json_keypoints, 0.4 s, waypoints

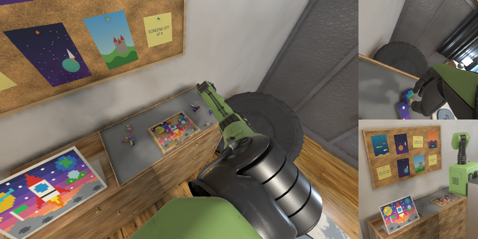R 423 -622 65, -2 -2 -100, -37 -93 2, 17, tips 14 31 124, 24 63 126, 7 63 125, -10 40 66. Base. Head -40 52. Camera 108 -49 713, 47 -39 -79, -64 -77 0
{"arm": {"points": [426.1, -620.4, 184.9, 430.2, -605.3, 64.5, 416.4, -639.5, 65.4], "thumb": [14.4, 30.9, 123.9], "index": [23.8, 62.9, 125.5], "middle": [6.6, 62.8, 124.8], "ring": [-9.9, 39.7, 65.5]}, "base": [0.0, 0.0, 0.000], "head": [-0.696, 0.908]}

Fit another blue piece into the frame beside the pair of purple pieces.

{"arm": {"points": [422.9, -622.1, 164.1, 428.4, -606.2, 43.8, 414.6, -640.4, 44.3], "thumb": [14.5, 31.3, 123.9], "index": [23.8, 61.9, 125.5], "middle": [6.6, 62.5, 124.8], "ring": [-9.9, 39.7, 65.1]}, "base": [0.1, 0.0, 0.000]}
